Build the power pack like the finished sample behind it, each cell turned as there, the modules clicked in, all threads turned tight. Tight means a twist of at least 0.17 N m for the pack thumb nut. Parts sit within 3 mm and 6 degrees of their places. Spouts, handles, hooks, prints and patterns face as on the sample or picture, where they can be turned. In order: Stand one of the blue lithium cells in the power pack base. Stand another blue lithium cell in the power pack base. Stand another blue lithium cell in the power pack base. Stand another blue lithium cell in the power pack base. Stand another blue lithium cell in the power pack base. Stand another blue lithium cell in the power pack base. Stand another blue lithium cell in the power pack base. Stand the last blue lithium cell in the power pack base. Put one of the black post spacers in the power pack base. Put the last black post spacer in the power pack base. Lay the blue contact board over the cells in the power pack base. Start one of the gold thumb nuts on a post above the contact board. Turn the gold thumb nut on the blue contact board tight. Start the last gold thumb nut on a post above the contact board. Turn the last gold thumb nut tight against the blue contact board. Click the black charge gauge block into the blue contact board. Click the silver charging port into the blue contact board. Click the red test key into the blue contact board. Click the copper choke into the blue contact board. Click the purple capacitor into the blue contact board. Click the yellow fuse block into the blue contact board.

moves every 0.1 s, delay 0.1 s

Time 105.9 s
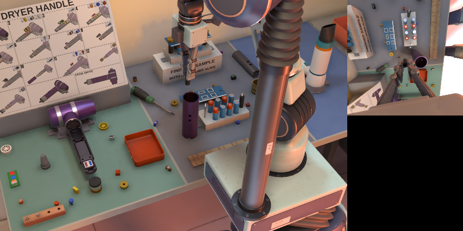C543 R515733539500600500552500415014e543608476

R533533494499510499500
R518530496500507499500
R507522499500504500500
R501513500500502500500
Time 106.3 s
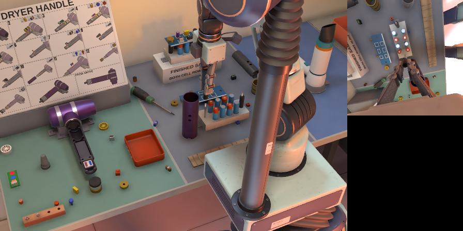C543 R527745536500600499541499409014e544609479

R500507500
hold
hold
hold
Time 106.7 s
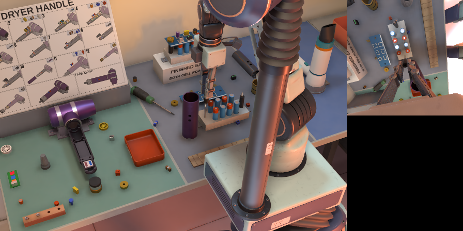C543 R528748536500600499540499408014e542611482

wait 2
R499502500500500499500
R499505500
R500505500
R500503500
